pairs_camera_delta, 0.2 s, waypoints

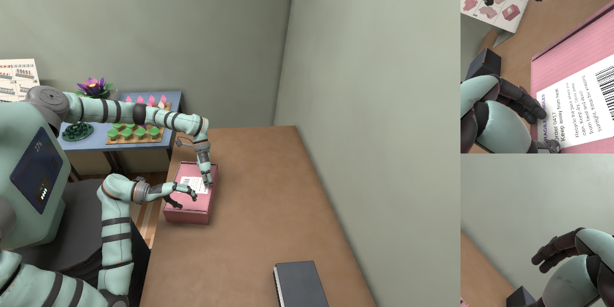R -133 145 670, 68 58 45, 74 -53 -42, 53, tips 13 6 104, 18 72 105, 3 72 105. L -94 98 834, 3 74 67, -33 -63 71, 28, tips 12 -21 104, 17 -59 104, 3 -65 105. Base. Camera 725, -1 -73 -68

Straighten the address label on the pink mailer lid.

R: position x=+0 y=+0 z=+0 rotation rx=-0.1 ry=+0.0 rz=+0.0 grip=+1 thumb thumb_x=+0 thumb_y=+0 thumb_z=+0 middle middle_x=+0 middle_y=-1 middle_z=+0 | L: position x=-2 y=+5 z=+8 rotation rx=+0.6 ry=-0.5 rz=+0.2 grip=-19 thumb thumb_x=+1 thumb_y=-12 thumb_z=-3 index index_x=+0 index_y=+6 index_z=-1 middle middle_x=+1 middle_y=+6 middle_z=+0 | base forward=+0 left=+0 turn_left=+0.0
